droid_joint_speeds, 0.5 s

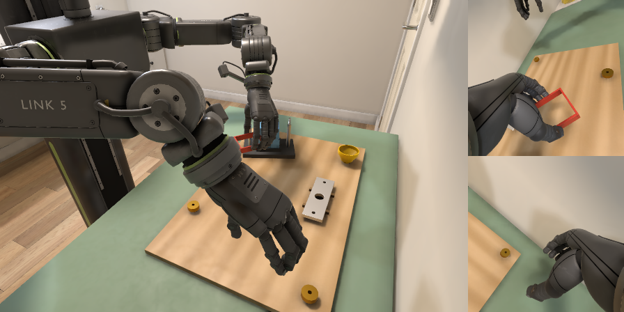R joints 111 48 -113 79 86 -54 34, 656 -299 971, -1 1 -100, 100 0 -1, 58, tips 13 4 104, 18 74 105, 4 74 105, -10 75 102, -23 75 92. L joints 87 36 -86 103 85 -56 25, 507 13 914, -17 -10 -98, -68 73 4, 50, tips 13 -9 104, 18 -72 105, 3 -72 105, -10 -72 102, -23 -68 91. Torso joints 631. Base. Camera 736 -518 1261, -38 73 -57, 90 44 -4

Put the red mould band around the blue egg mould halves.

[-0.01, 0.00, 0.00, 0.00, 0.00, 0.01, 0.00, 0.28, 0.000, 0.000, 0.000, 0.000, 0.000, 0.000, 0.000, 0.000, 0.000, 0.000, 0.000, 0.000, 0.000, 0.000, 0.000, 0.11, 0.34, 0.17, -0.23, 0.67, -0.50, -1.13, 0.56, -0.001, 0.016, 0.003, 0.001, -0.007, 0.002, 0.000, -0.002, 0.001, 0.000, 0.000, 0.000, 0.000, 0.000, 0.000, 0.004, 0.000, 0.000, 0.000]
